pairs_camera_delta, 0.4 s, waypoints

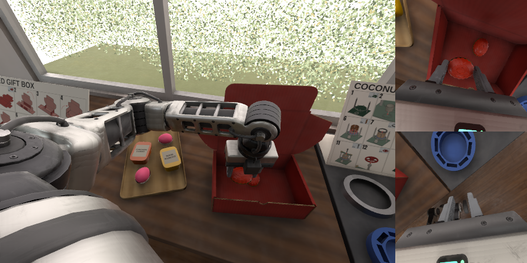R 397 275 243, 11 66 74, 75 43 -50, 31. L 124 115 490, 1 64 77, 100 1 -2, 59. Base. Head 42 40. Camera 514, 0 -76 -65

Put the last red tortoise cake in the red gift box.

R: position x=+1 y=+0 z=+0 rotation rx=+0.0 ry=+0.0 rz=+0.0 | L: position x=+53 y=+9 z=-12 rotation rx=+0.1 ry=+2.6 rz=+2.1 grip=-5 | base forward=+0 left=+0 turn_left=+0.0
